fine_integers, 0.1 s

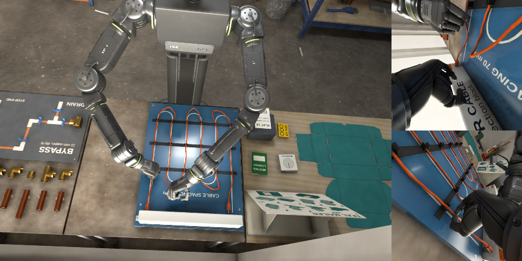R 570 -122 29, 23 -1 -97, 0 100 -1, 0, tips 15 30 91, 16 44 92, 6 37 53, -8 35 47, -18 35 43. L 686 -6 86, 71 0 -70, 0 100 0, 13, tips 14 -21 91, 15 -57 91, 5 -37 62, -8 -34 55, -18 -33 50. Base. Camera 914 -16 1137, -46 6 -89, -3 100 9
57021,-12238,2870,-27,29121,-82,0,1455,3032,9113,1574,4370,9244,574,3737,5265,-823,3490,4743,-1806,3459,4265,68574,-641,8550,-56,23527,-4,1290,1432,-2137,9080,1459,-5718,9141,549,-3656,6186,-802,-3388,5515,-1817,-3284,4966,0,0,0

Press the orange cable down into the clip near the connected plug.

57145,-12257,2100,-21,28296,-64,0,1541,4032,8580,1802,3411,8609,574,3689,5299,-847,3527,4715,-1766,3433,4274,68585,-631,8545,-55,23526,-4,1278,1353,-2098,9097,1459,-5730,9147,550,-3657,6196,-807,-3398,5516,-1804,-3284,4972,-6,1,0
